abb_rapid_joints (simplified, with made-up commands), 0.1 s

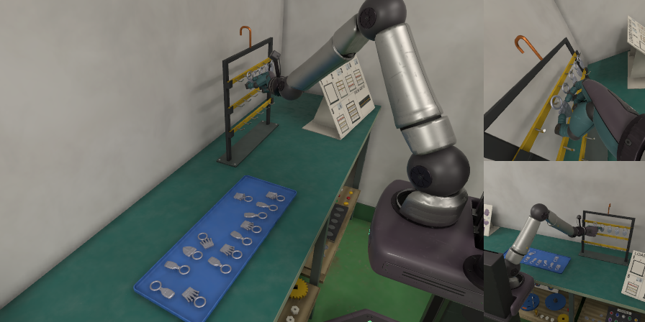R joints 33 39 5 94 20 -30 59, 682 -344 1078, 95 0 -32, 1 -100 3, 17, tips 17 25 107, 18 68 107, 6 45 62, -10 43 56, -22 42 51. Torso joints 675. Base. Camera 148 719 1496, 40 -74 -54, -89 -46 -1
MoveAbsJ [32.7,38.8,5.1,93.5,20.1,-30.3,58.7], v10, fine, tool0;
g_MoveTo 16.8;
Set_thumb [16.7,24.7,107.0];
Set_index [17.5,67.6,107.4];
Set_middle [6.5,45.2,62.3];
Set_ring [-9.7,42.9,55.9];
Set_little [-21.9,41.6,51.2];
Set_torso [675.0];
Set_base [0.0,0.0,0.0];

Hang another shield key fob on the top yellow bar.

MoveAbsJ [32.1,40.9,5.0,92.4,20.3,-31.4,58.5], v100, fine, tool0;
g_MoveTo 1.7;
Set_thumb [17.5,35.4,103.0];
Set_index [19.3,56.9,102.8];
Set_middle [6.5,44.4,62.8];
Set_ring [-9.8,43.1,55.8];
Set_little [-21.6,41.6,51.2];
Set_base [-0.2,0.2,0.0];
